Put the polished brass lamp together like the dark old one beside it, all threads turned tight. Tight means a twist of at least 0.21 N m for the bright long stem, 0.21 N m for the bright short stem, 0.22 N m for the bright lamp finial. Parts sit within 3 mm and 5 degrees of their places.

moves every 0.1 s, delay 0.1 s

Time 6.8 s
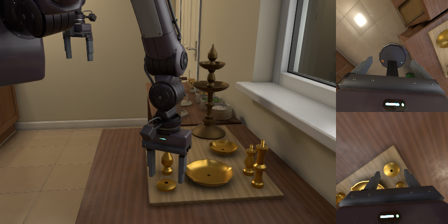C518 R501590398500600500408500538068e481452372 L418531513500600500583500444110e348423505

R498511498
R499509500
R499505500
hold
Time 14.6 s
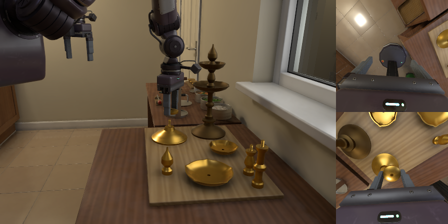C518 R505569469500600499461499408048e495451409 L418531514500600500583500444110e348422505

R499513518501491500500e508515519
R500511505e505510510
R499506499
hold
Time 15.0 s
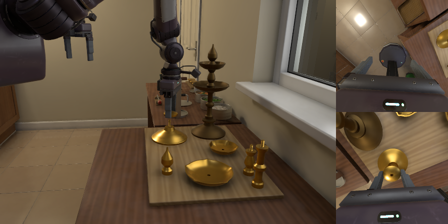C518 R505575476499600500472499404048e498456419 L419531513500600500583500445110e348422505

hold
hold
hold
hold
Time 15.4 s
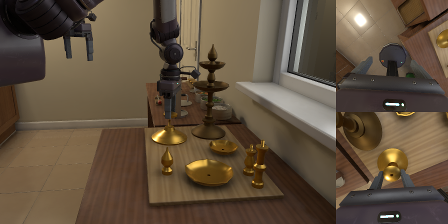C518 R505575476499600500472500404048e498456419 L418531514500600500583500445110e348422505

hold
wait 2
R497501498
R496504497
R497505498
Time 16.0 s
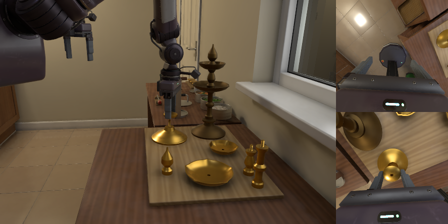C518 R505576476500600500472500404048e498457419 L418531514500600500583500444110e348422505

R498504499501500500500
R499504500
R499506499
R499508499
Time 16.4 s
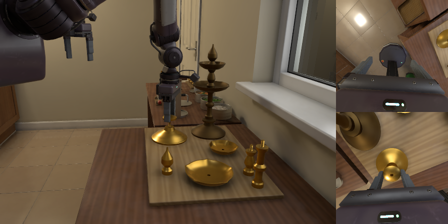C518 R504579476499600501472500404048e499458420 L418531513500600500583500444110e348422505

R499509500
R499509500
R499509500
R499505499
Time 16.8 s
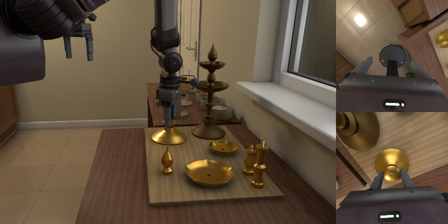C518 R504583476499600500472500404048e500460422 L418531514500600500583500445110e348422505

hold
hold
R499499500500500499520
hold
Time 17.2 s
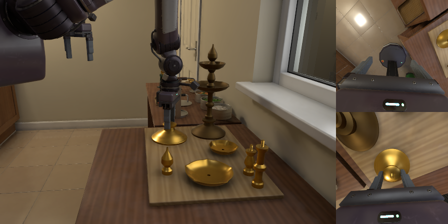C518 R504584476499600501472500404048e500461422 L418531513500600500583500445110e348422505

hold
hold
hold
R498499499
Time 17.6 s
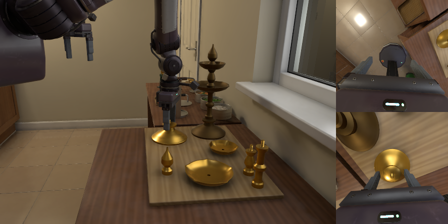C518 R504584476500600501472501404068e500461422 L418531513500600500583500444110e348422505

R498492499500501500500
R499479499500502500500
R501466497500504500474
R504457492500508500500
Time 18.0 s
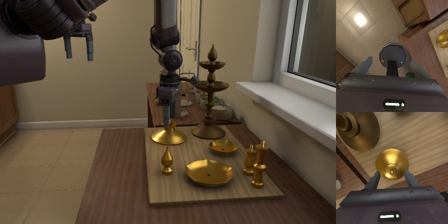C518 R505578476500600501470501405068e499458420 L418531514500600500583500444110e348422505

R514461479500511500500
R527477462499513500500e498500458
R536489451499515500500
R538492448500515500500
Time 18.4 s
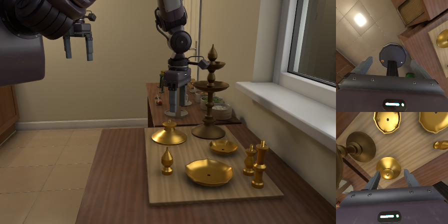C518 R513565464500600501454500411060e496454404 L418531513500600500583500445110e348422505

R537491448500515500500
R537491448499515499500
R537491449498514499500
R537491448499515500500
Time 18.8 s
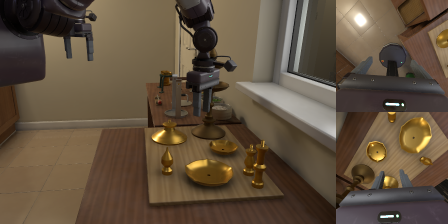C518 R530562441500600501435501424042e493458386 L418531513500600500583500444110e348423505

R537490448499515500500
R538491448499515499500
R538491448499515499500
R537490449499514499500
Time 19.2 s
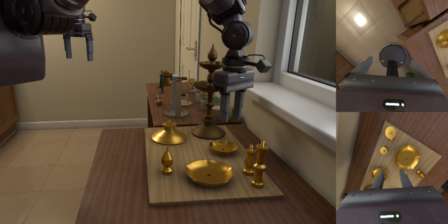C518 R547558419500600500419500441042e490457380 L418531513500600500583500445110e348423505

R532495455500513499500
R523504465500510500500
R513511479499506500500
R505513492
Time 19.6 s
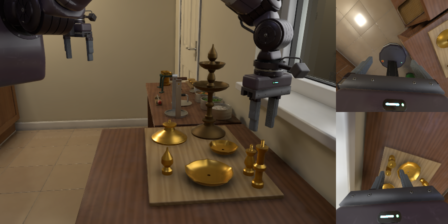C518 R560558401499600500410500456042e491459380 L418531513500600500583500445110e347423505

R500510499
R498504500500500499500
hold
hold
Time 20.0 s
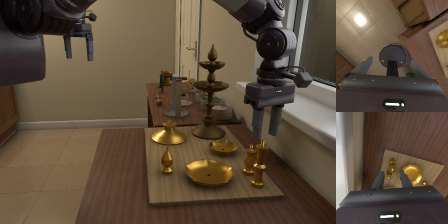C518 R561562400500600500410500457042e493462380 L418531514500600500583500445110e347422505

hold
hold
R497502499
R496507498
R496514498
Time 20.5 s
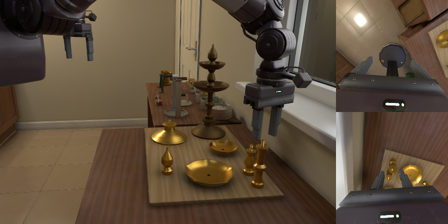C518 R560563400500600500410500457042e493462380 L418531514500600500583500444110e347423505

R497519499
R498518499
R498514500
R499507500
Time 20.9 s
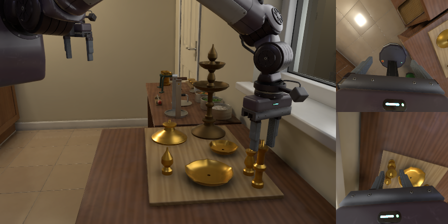C518 R560570399500600500410500457042e494466379 L418531513500600500583500444110e347423505

hold
hold
hold
hold
hold
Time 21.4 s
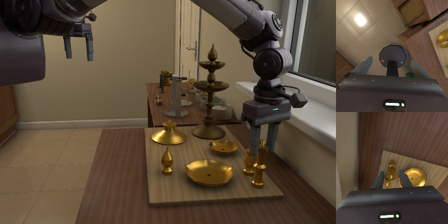C518 R560572400500600500410500457042e495467380 L418531513500600500583500445110e347423505

R497499499
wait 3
R498498500500500500460
R498498499500500500460
R498499499500500500460
